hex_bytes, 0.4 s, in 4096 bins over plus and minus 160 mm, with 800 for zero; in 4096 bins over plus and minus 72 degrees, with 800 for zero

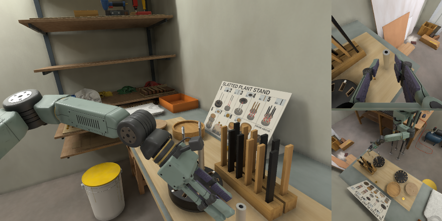R 92 323 322, 70 65 -30, -39 0 -92, 40. Base. Camera 1272, -3 31 95, 100 9 0

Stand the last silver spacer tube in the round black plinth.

80F7FC954800800800AB3800800800
